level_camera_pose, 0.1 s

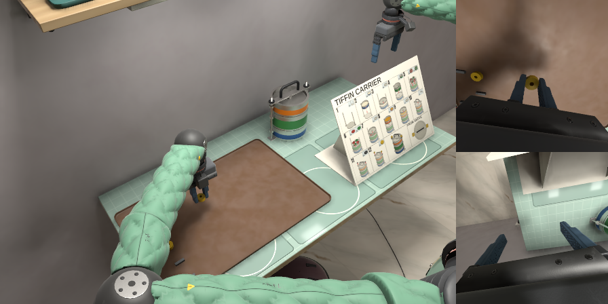R 527 706 1277, 0 100 0, -79 0 -62, 110. L -150 862 760, 0 100 0, 85 0 52, 25. Base. Camera 946, -5 67 74, 100 8 0
R632677569500600500421500438110 L462715440500600500585500552025 B500500500

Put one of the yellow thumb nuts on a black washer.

R632676569500600500421500438110 L471711450500600500575500566000
